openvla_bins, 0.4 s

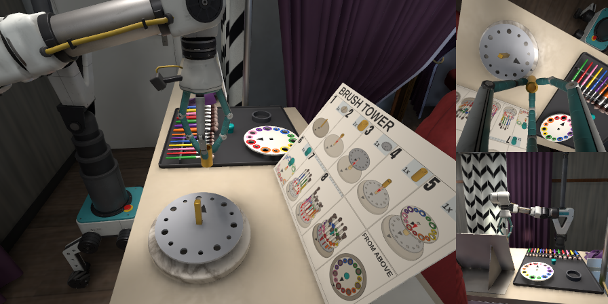R -50 -4 555, 0 83 56, 1 -56 83, 21, tips 0 -17 199, 14 8 199, -15 9 199. Base. Camera 466, 0 -83 -56

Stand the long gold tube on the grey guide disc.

121 157 85 128 114 119 10 128 128 128 127 127 128 129 128 128 128 128 128
